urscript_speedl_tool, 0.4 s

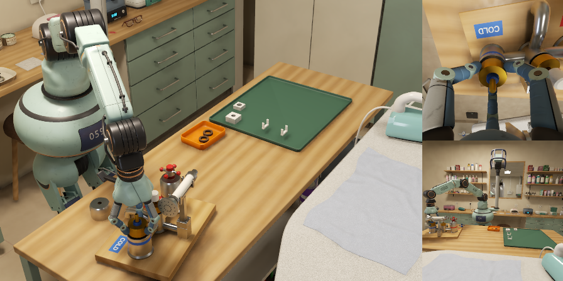R -197 888 1018, 0 100 0, 87 0 49, 42, tips 0 -29 146, 25 15 146, -25 14 146. Base. Camera 996, -1 54 84, 100 2 0

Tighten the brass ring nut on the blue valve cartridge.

speedl(in_tool([0.001, 0.001, 0.001, 0.00, 0.00, 0.53]), a=5)
rq_move(208)
set_thumb([0.000, 0.007, -0.004])
set_index([-0.008, -0.005, -0.005])
set_middle([0.008, -0.004, -0.005])
set_base([0.000, 0.000, 0.000])
